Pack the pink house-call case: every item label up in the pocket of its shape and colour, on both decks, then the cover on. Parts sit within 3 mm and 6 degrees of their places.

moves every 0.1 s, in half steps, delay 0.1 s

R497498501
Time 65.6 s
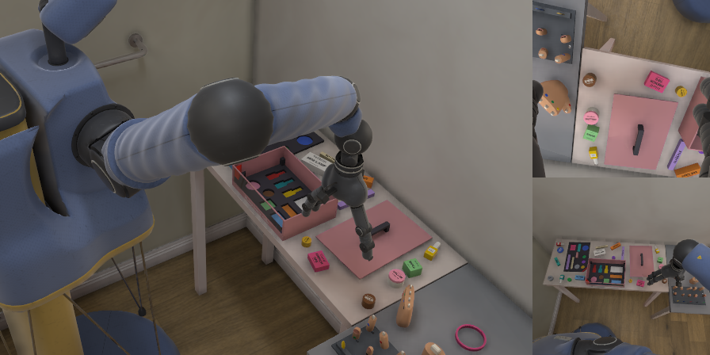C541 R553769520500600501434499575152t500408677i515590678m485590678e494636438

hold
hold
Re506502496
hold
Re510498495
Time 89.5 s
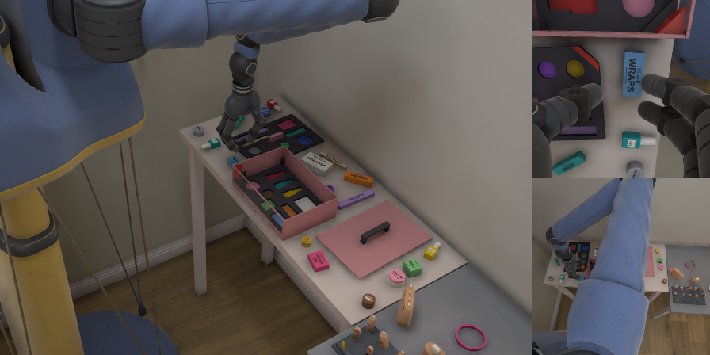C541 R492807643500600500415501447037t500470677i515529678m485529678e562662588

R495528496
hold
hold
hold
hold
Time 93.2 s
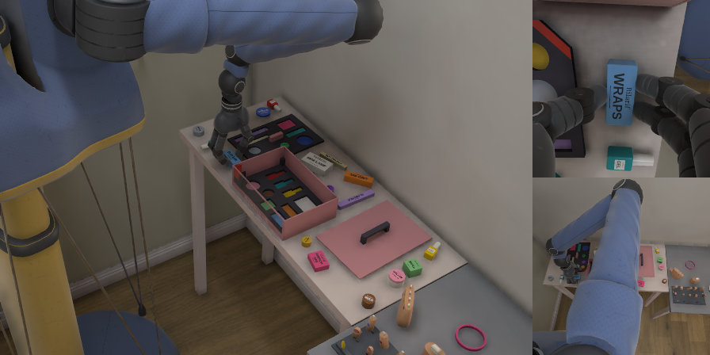C541 R486822648500600500416500446025t500475676i515522678m485522678e557675594

Rt500498500i500502500m500502500
Rt500497500i500503500m500503500
Rt500496500i500504500m500504500
Rt500489500i500512500m500512500
Rt500481500i500520500m500519500
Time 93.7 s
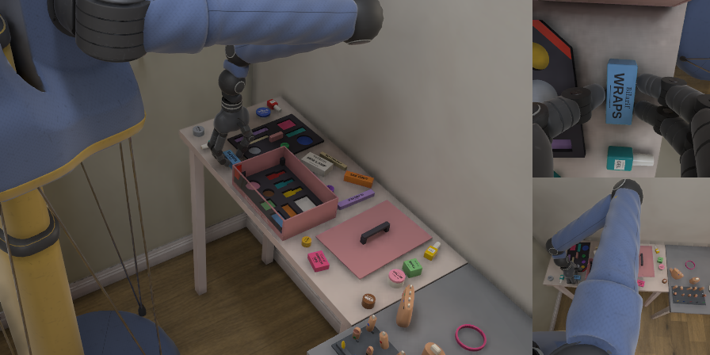C541 R486822648500600500416500446034t500470677i515527678m485527678e557675594

Rt500482500i500519500m500519500
Rm500513500
hold
hold
R498496499
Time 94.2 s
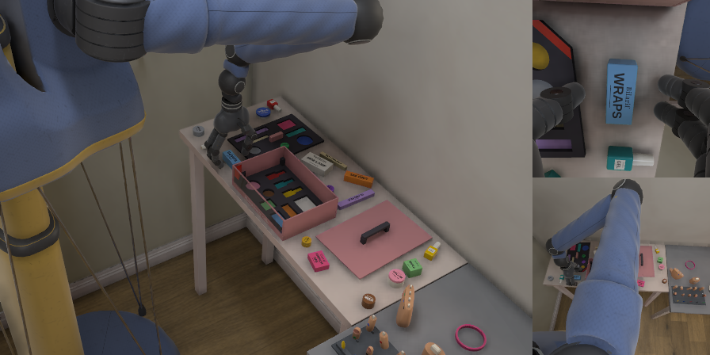C541 R486822648500600500416500446074t500451677i515547678m485548678e557675594

R498482499500504500500i500501500
R497468501500512500500
R497470501498534499500e507490492
R496476500498558499500e503504491
R496478500499572497500e505510487
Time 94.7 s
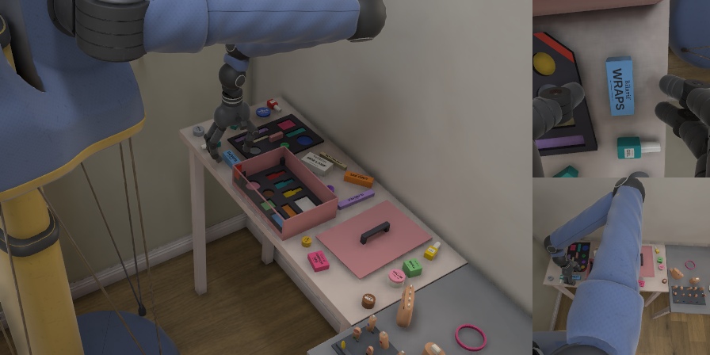C541 R487816648500600499407500463075t500451677i515548678m485548678e558672592

R498478499499578497500e503514486
R497480501497580497500e502516490
R498480499498580495500e501516492
R497480501498580495500e501514492
R496482500500580496500e501514492
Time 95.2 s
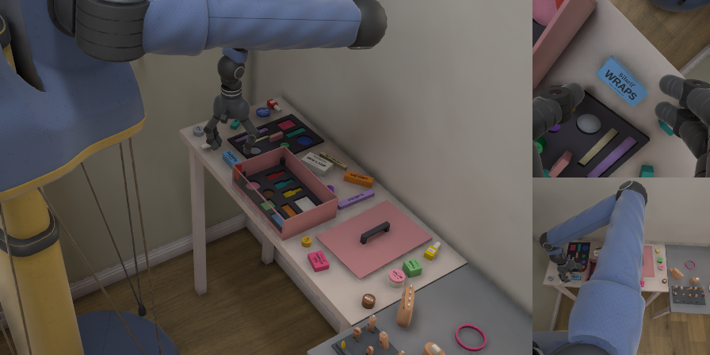C541 R486810648502600497410503544075t500451677i515548678m485548678e559676589

R496496500500572496500e498520493
R497508501500564496500
R500514500500548496500
R496514500499528497500
R496508500501512498500
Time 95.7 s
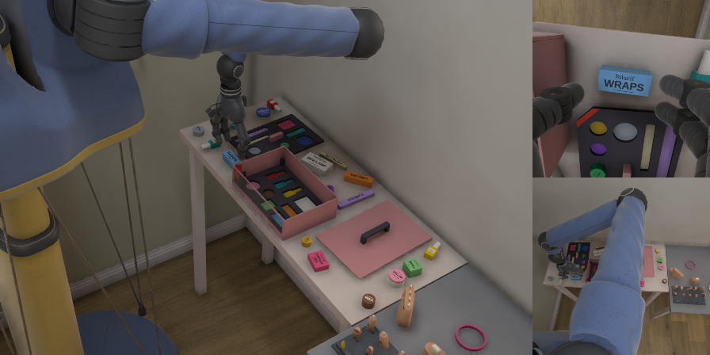C541 R486812648503600495445506583075t500451677i515548678m485548678e558682588

hold
R498498499500500500500
hold
R497500501
R497510501
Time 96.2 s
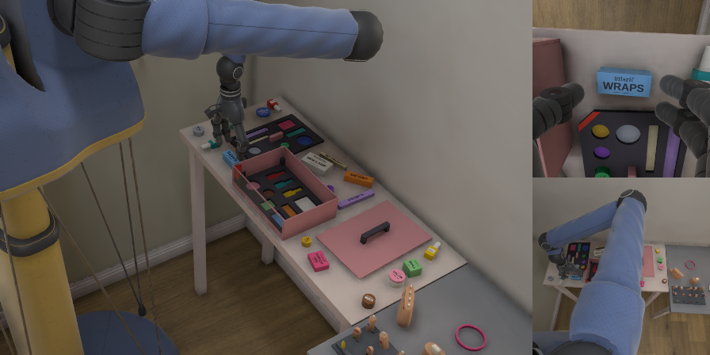C541 R486813648503600495446506584075t500451677i515548678m485548678e558683588

R496524500
R496530500
R496530500e496516500
R497524501
R498516499
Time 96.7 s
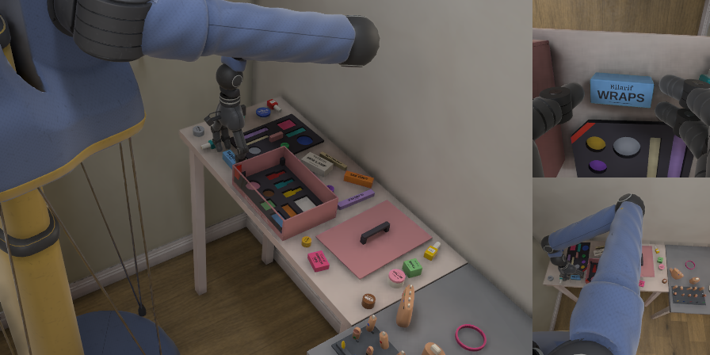C541 R486821649503600495446506584075t500451677i515548678m485548678e556688589

hold
hold
hold
Rt500505500i500495500m500495500
hold
Rt500505500i500495500m500495500
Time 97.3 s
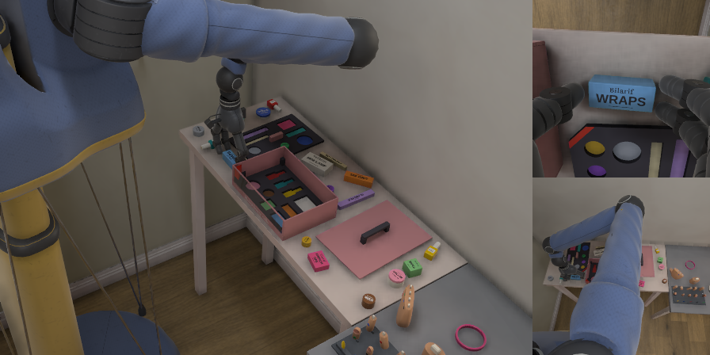C541 R486822649503600495446506584070t500453677i515546678m485546678e556688588

Rt500505500i500495500m500495500
Rt500501500i500495500m500495500
Rt500502500i500498500m500499500
Rt500507499i500496499m500497499
Rt500511498i500494499m500494499
R497488501t500511498i500493499m500493499
R497470501t500511498i500491498m500492499
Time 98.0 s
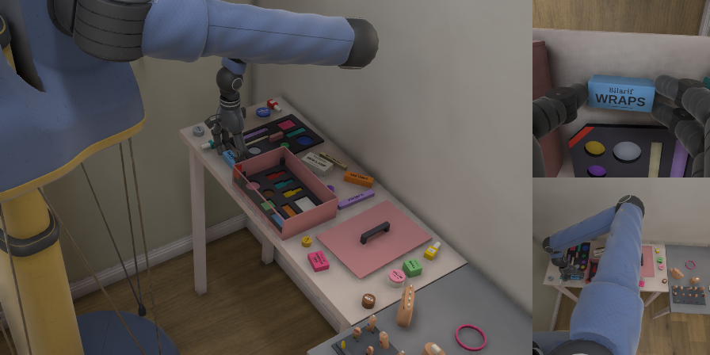C541 R486822649503600495446506584063t500456677i515542678m485542678e556688588

R500442496498498499500
R504416489497498497500
R513404475497500497500i500492499m500492499e524432487
R529408451494500498500e531428467
R544428427491500497500e536440447
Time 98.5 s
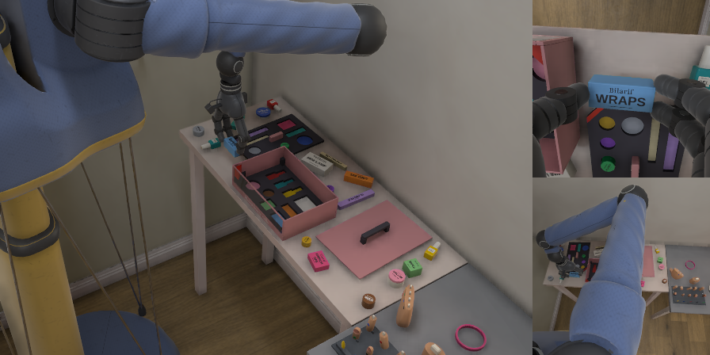C541 R489802644505600494445508583063t500457676i515542678m485542678e562673585

R553458409491500495500e536462430
R557480402491498495500e532450435
R561492399491498495500e527408457
R560496401489500494500e523422455
R558496400489500494500e523462432
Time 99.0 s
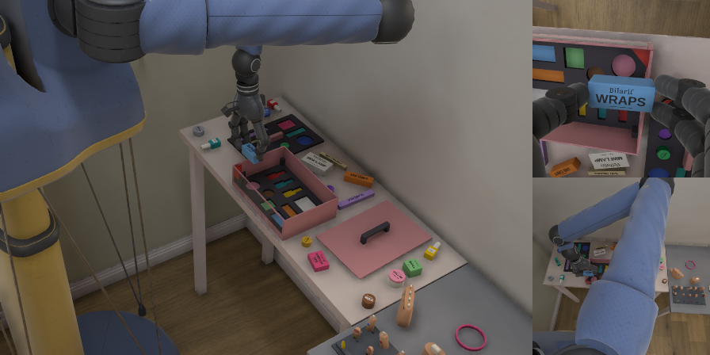C541 R503794621509599488445515582063t500457676i515542678m485542678e569659572

R559502396491500495500e525486409
R561510399491500495500e524494406
R553532409491498495500e516514423
R539562429493498495500e506538449
R522574457495500496500e502556465
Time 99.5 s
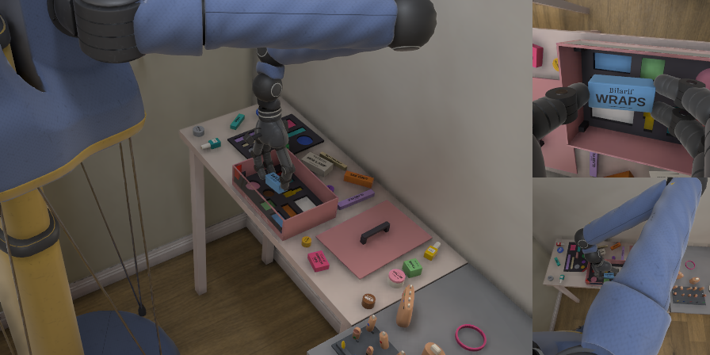C541 R521800591514597480445524580063t500457676i515542678m485542678e575657548

R509568482e496560482
R500552494499500497500e494550493
R498532499
R498516499
R496506499500500500500
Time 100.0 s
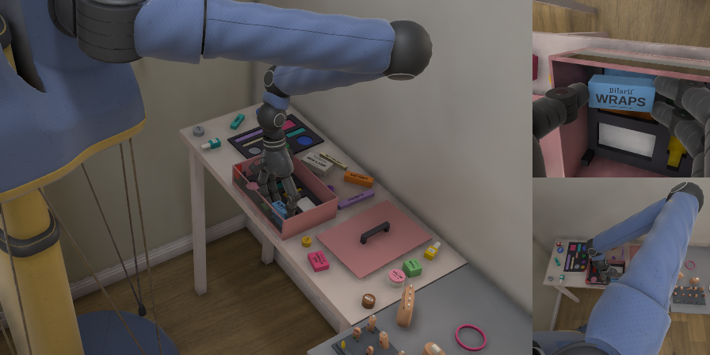C541 R524815587515596478446526580063t500457676i515542678m485542678e574668547

hold
hold
R494496500
R492496499
R492500499
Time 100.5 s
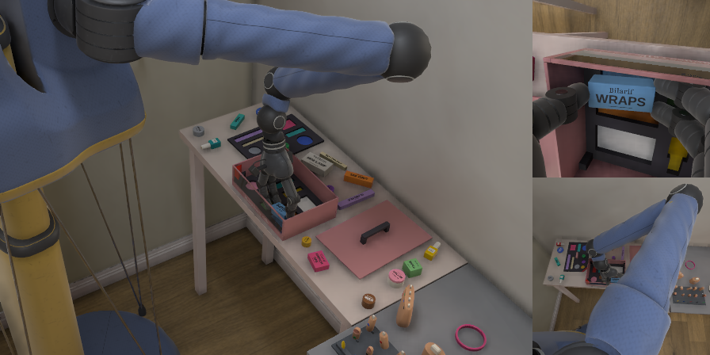C541 R524816587515597478446526580063t500457676i515542678m485542678e574668547

R496502499
R498506499
R497508501
R497508501
R497506501
